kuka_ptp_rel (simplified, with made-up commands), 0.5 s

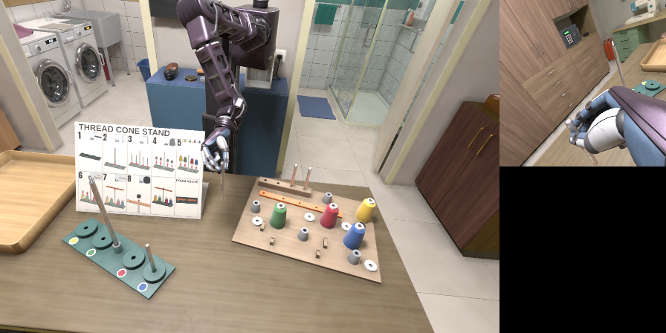R joints 32 116 -91 110 11 -60 -138, 183 -693 1110, 63 -63 -46, -74 -66 -11, 4, tips 13 30 105, 20 47 106, 6 47 105, -8 35 49, -18 34 45. Torso joints 807. Base. Camera 387 -1166 1516, -21 76 -61, 94 32 7

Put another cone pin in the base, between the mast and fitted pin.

PTP_REL {A1 -0.46, A2 -2.77, A3 1.75, A4 -3.92, A5 2.12, A6 1.18, A7 -2.56}
GRIP(0.0)
SET_base({forward 52.4, left -54.9, turn_left -9.15})
